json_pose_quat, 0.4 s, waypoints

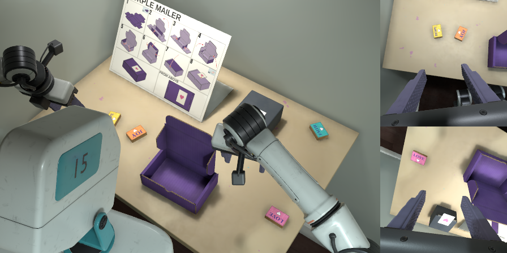R 382 -234 256, 34 0 -94, -1 100 0, 72. L 381 236 256, 34 0 -94, 0 -100 0, 72. Base. Camera -176 -316 1087, 58 23 -78, 35 -94 -1
{"right": {"position": [0.382, -0.234, 0.256], "rotation": [0.171, -0.003, 0.985, 0.000], "gripper": 0.072}, "left": {"position": [0.381, 0.236, 0.256], "rotation": [0.001, 0.985, 0.000, 0.173], "gripper": 0.072}, "base": [0.000, 0.000, 0.000]}

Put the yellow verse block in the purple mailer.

{"right": {"position": [0.381, -0.235, 0.256], "rotation": [0.172, -0.003, 0.985, 0.000]}, "left": {"position": [0.380, 0.236, 0.257]}, "base": [0.026, 0.001, 0.061]}
